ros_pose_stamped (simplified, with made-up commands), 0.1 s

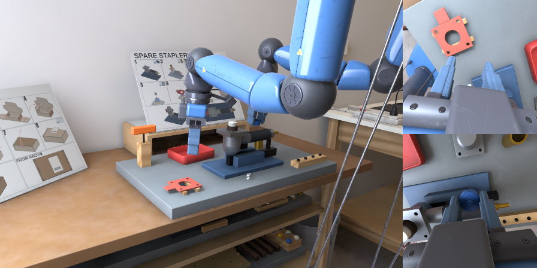R 492 -37 166, 20 0 -98, -2 -100 -1, 32. L 435 244 136, 7 4 -100, 82 -57 4, 45. Base. Camera -310 746 419, 79 -56 -27, -57 -82 2
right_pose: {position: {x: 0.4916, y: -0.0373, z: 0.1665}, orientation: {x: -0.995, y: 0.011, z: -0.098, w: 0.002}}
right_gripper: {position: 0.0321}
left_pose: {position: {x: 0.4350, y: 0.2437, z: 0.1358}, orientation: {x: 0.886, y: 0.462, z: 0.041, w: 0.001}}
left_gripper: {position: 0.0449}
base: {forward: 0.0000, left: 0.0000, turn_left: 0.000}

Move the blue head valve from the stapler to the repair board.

right_pose: {position: {x: 0.5017, y: -0.0791, z: 0.1392}, orientation: {x: -0.995, y: 0.012, z: -0.101, w: 0.000}}
right_gripper: {position: 0.0008}
left_pose: {position: {x: 0.4399, y: 0.2221, z: 0.1515}, orientation: {x: 0.918, y: 0.394, z: 0.052, w: -0.001}}
left_gripper: {position: 0.0419}
